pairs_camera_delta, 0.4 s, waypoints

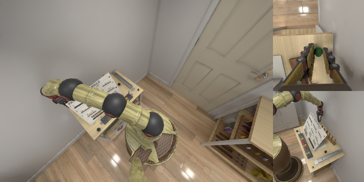R -662 134 966, -4 48 88, -75 -59 29, 21. Base. Camera 1755, 1 -51 -86

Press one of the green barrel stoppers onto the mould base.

position x=-1 y=+0 z=+1 grip=-21 | base forward=+0 left=+0 turn_left=+0.0
